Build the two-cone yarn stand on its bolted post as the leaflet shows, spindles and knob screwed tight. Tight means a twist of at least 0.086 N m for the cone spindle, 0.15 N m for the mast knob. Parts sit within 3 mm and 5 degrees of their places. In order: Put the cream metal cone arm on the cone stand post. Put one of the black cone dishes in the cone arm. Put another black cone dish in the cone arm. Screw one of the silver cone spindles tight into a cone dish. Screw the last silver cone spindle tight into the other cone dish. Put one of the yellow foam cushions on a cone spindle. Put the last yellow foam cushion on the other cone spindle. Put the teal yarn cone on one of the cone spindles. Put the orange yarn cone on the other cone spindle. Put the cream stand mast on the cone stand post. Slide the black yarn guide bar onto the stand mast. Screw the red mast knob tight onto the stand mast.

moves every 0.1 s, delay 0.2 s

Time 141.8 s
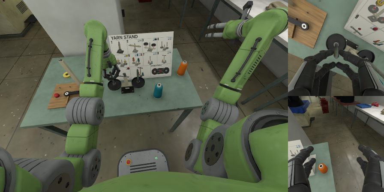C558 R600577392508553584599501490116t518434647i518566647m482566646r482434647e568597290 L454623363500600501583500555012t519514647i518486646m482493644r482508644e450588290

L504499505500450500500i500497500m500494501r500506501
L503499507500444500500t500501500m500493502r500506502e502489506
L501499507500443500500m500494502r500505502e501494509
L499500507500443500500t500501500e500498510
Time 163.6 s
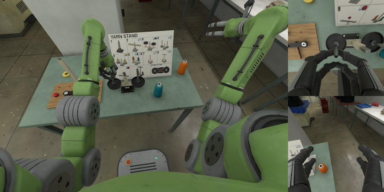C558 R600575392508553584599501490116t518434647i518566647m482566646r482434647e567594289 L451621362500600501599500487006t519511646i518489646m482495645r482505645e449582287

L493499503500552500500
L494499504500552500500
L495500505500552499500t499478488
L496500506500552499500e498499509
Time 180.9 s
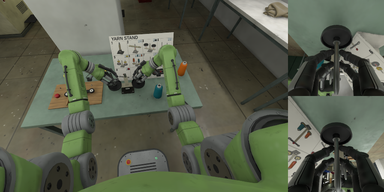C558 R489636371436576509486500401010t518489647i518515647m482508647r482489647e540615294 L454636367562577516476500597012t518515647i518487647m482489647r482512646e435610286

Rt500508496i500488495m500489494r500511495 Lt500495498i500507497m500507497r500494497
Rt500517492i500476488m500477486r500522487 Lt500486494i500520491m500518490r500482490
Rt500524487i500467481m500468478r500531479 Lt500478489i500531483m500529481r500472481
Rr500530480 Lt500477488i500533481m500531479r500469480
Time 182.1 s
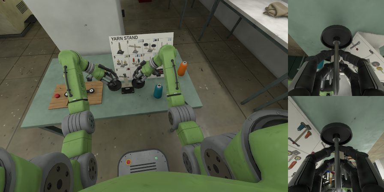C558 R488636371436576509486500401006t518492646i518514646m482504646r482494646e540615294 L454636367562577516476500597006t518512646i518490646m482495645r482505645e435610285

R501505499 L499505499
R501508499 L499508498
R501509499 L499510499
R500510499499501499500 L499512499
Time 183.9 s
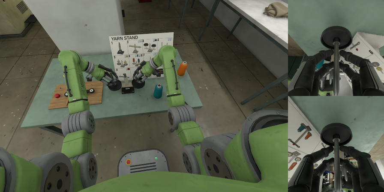C558 R489637371437577509485500401017t518485646i518518645m482509646r482489646e540615294 L454636367562577516476500597017t518517645i518485646m482490646r482511645e435610286

R509486495501515500500i500499500 L493487493500484500500
R511481494500521500500i500498500 L491480492500477500500
R514475493500528500500 L488474491500469500500
R517471494500534501500 L486470490500463500500
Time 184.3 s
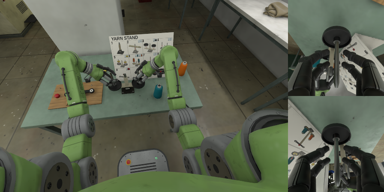C558 R491633371438577518472500404036t518476646i518527646m482524647r482476647e541616289 L452633366559577525462500592034t519525647i518476647m482476647r482524646e436612281

R519469495497540503500 L483466490500459500500
R520470496494543507500 L481463491500456499500
R520473498493544511500 L481466494499455494500
R520476500493543515500 L481470496498455488500e506495496
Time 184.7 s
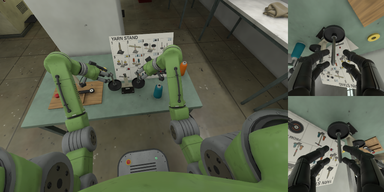C558 R499622370453576544429497429034t519476646i518526646m482525647r482475647e541617280 L445620363538577552420500560034t519525647i518475647m482475647r482525646e440614269

R519478501493543518500 L481474497499456482500e502498503
R519479502494543520500e498494498 L482476498501456478500e501498505
R520480502495541523500e498498502 L481478498502457476500e500496503
R521480503496540525500e499497503 L481479499504457474500e499496504
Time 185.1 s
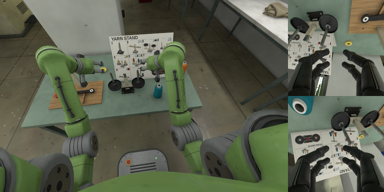C558 R509610370474573563405470496034t519476646i518526646m482525647r482475647e540614274 L434605362508574567403521488034t519525647i518475647m482475647r482525646e442613267

R523480504497540526500e499498505 L481481499506458472500e498497504
R523481504498539527500e500498506 L481482499508460471500e497499507
R524482504499538529500e501499507 L480483500509461470500e496499507
R526483505501537529500e502498506 L480484500510462470500e497495503
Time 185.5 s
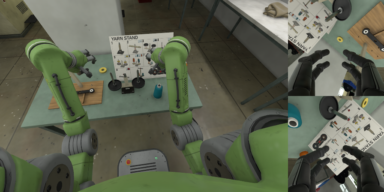C558 R519600372487570571437440548034t519476646i518526646m482525647r482475647e540612276 L425596362493570571443556439034t519525647i518475647m482475647r482525646e441610269

R528483506502536530500e503496505 L479484500512463469500
R529483506503535531500e504496507 L477484500513463468500e494498506
R531483507503533532500e505497509 L475484500514465467500
R532483509504532532500e507495508 L474486501514466467500e490497507
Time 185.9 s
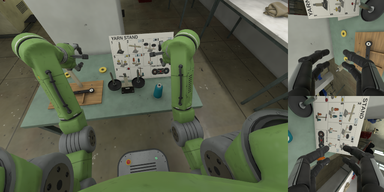C558 R529594374497566575492425565034t519476646i518526646m482525647r482475647e541611278 L417590363484565574504575434034t519525647i518475647m482475647r482525646e440608269

R535483510505531532500e509494507 L472486502515468467500e489496505
R538485509506529532500e511497510 L469486501516469467500e488494503
R542485510506527531500e514497511 L465486501516470467500e487494503
R545485511506526531500e516493510 L462487501516472467500e492498503
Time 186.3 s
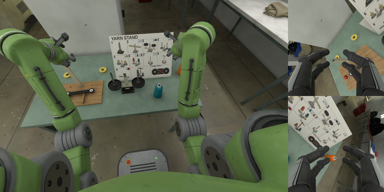C558 R543587378504561579557434548034t519476646i518526646m482525647r482475647e544609281 L405584364477560576568566468034t519525647i518475647m482475647r482525646e436607272

R550487513506524530500 L459489501515476470500
R554488514506521528500 L456491500513480474500
R557490513505517523500 L456493500510485480500
R557492512504513518500 L458496499508489487500
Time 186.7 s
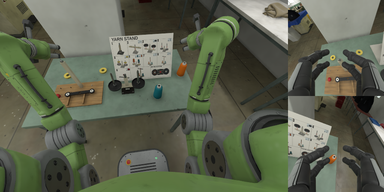C558 R566581384508556582596473510034t519476646i518526646m482525647r482475647e554606286 L386579365473555579596521518034t519525647i518475647m482475647r482525646e427603273

R553495511504509512500 L463498498505494493500
R546497509503506508500 L471499498502497497500
R538498507502503504500 L484500499501499499500
R529500505501502501500
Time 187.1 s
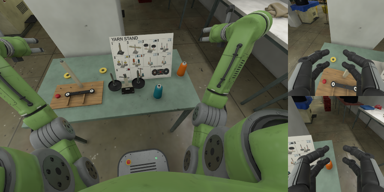C558 R590578390508554584600497492034t519476646i518526646m482525647r482475647e565601289 L369578365473553580595501532034t519525647i518475647m482475647r482525646e419600274

R516500502
hold
hold
hold
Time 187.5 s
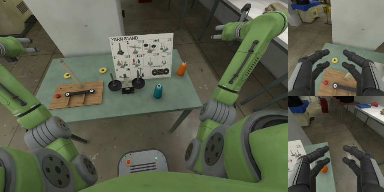C558 R600579392509553584599500489034t519476646i518526646m482525647r482475647e568599291 L366578366472553580595500532034t519525647i518475647m482475647r482525646e418600274

hold
hold
hold
R499499499 L501500499
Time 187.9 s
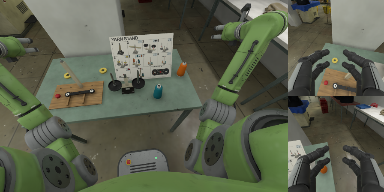C558 R600578392509553584599500489034t519476646i518526646m482525647r482475647e568600291 L366578366472553580595500532034t519525647i518475647m482475647r482525646e419600274

hold
hold
hold
L507497502500501500500t500505500i500494500m500494500r500506500
L516495507500503500500t500511500i500489500m500489500r500511500
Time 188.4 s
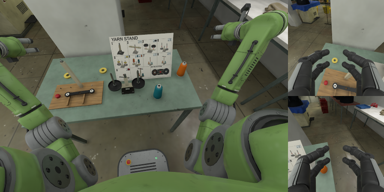C558 R599578392509553584599500489034t519476646i518526646m482525647r482475647e568600291 L366578366472553580595500532034t519525647i518475647m482475647r482525646e419600274

L527496512499506500500t500515500i500484500m500484500r500516500
L537499517499509499500t500516500i500484500m500484500r500516500
L543507521499510499500
L546515524498510500500
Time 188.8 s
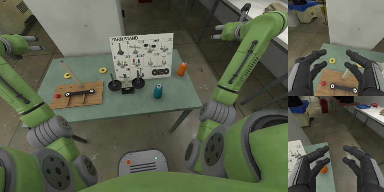C558 R599578392509553584599500489034t519476646i518526646m482525647r482475647e568600291 L373577369476553581596500528054t519536647i518465647m482465647r482534646e421599275

L544524525498510500500
L541531526499510499500
L536537525499509499500m500499500r500501500
L532541525500508500500e511520504
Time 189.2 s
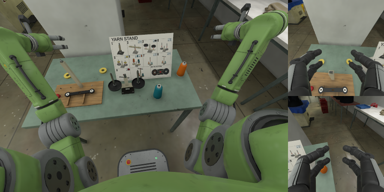C558 R599578392509553584599500489034t519476646i518526646m482525647r482475647e568600291 L395585381490556582599500512076t519546647i518455647m482455647r482545646e428603278

L527546525500507500500
L524550525500506499500
R500499499 L519551524500504499500
L515553523500503500500
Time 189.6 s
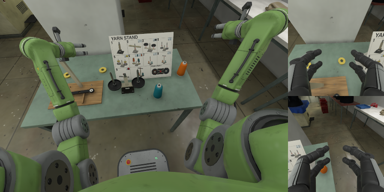C558 R599577392509553584599500489034t519476646i518526646m482525647r482475647e568599291 L407600391498557582600500502076t519546647i518455647m482454647r482546646e432607280

L512552524500503500500
L509551523
L505546520501501500500
L502539516
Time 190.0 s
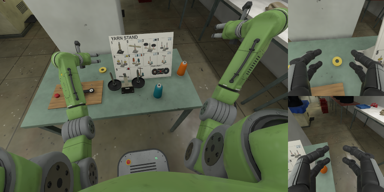C558 R599577392509553584599500489034t519476646i518526646m482525647r482475647e568599291 L415623402503558582600500496076t519546647i518455647m482454647r482546646e435614282

L500530512
L500521508
L499510504
L499503500500500500500
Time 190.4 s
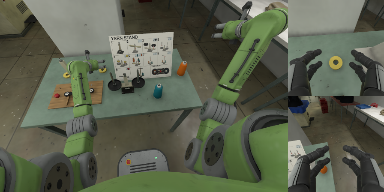C558 R599577392509553584599500489034t519476646i518526646m482525647r482475647e568599291 L417641409504558582600500495076t519546647i518455647m482454647r482546646e435618285

hold
hold
hold
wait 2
L499498499
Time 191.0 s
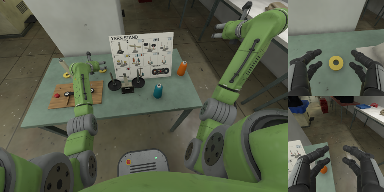C558 R599577392509553584599500489034t519476646i518526646m482525647r482475647e568599291 L417644411504557582600500495076t519546647i518455647m482454647r482546646e435618286

hold
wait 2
L500505502e500493502
L501511505e500494505
L502517507
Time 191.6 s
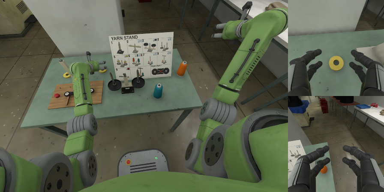C558 R599577392509553584599500489034t519476646i518526646m482525647r482475647e568599291 L417644411504557582600500495076t519546647i518455647m482454647r482546646e435618286

L501522508
L500519508
L500518506
L500513504
